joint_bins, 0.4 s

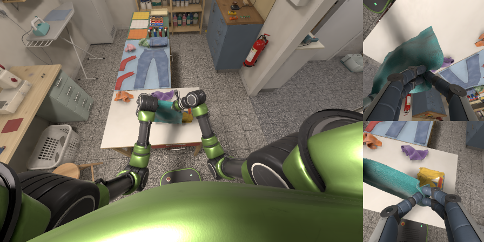R joints -14 3 121 34 -92 89, 538 -57 1152, 54 3 -84, 22 -97 11, 0, tips 0 -10 145, 12 6 147, -12 3 145. L joints -20 5 118 -32 -82 -117, 564 99 1150, 34 -18 -92, 72 68 13, 0, tips 0 10 145, 12 -3 146, -12 -5 146. Torso joints 821. Base. Head -9 63. Camera 95 -12 1807, 45 -7 -89, -15 -99 0

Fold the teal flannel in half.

128 128 128 128 128 128 0 128 128 128 128 128 128 128 128 128 128 128 128 128 128 128 0 128 128 128 128 128 128 128 128 128 128 112 53 133 128 128
